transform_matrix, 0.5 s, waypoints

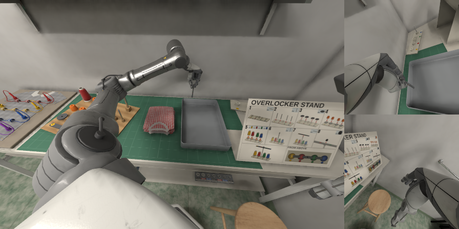R 349 -160 323, 0 0 -100, 54 -84 0, 104, tips 9 -10 133, 25 112 135, 7 113 135, -11 113 131. L 681 337 193, 4 -2 -100, -88 47 -5, 0, tips 17 -41 135, 18 -60 136, 7 -48 68, -11 -46 60. Base. Camera 119 54 553, 56 45 -70, 62 -78 0
right matrix: 0.842 0.540 0.003 0.349 0.540 -0.842 0.000 -0.160 0.002 0.002 -1.000 0.323; gripper: 0.104; thumb: 0.009 -0.010 0.133; index: 0.025 0.112 0.135; middle: 0.007 0.113 0.135; ring: -0.011 0.113 0.131
left matrix: -0.470 -0.882 0.041 0.681 -0.883 0.470 -0.018 0.337 -0.003 -0.045 -0.999 0.193; gripper: 0.000; thumb: 0.017 -0.041 0.135; index: 0.018 -0.060 0.136; middle: 0.007 -0.048 0.068; ring: -0.011 -0.046 0.060
base: 0.000 0.000 0.000

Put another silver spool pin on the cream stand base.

right matrix: 0.842 0.540 0.003 0.349 0.540 -0.842 0.000 -0.161 0.002 0.002 -1.000 0.323
left matrix: -0.470 -0.882 0.042 0.681 -0.883 0.470 -0.018 0.336 -0.004 -0.045 -0.999 0.193; thumb: 0.018 -0.051 0.132; index: 0.019 -0.050 0.132; middle: 0.007 -0.048 0.069; ring: -0.011 -0.045 0.061
base: 0.044 0.023 -0.294
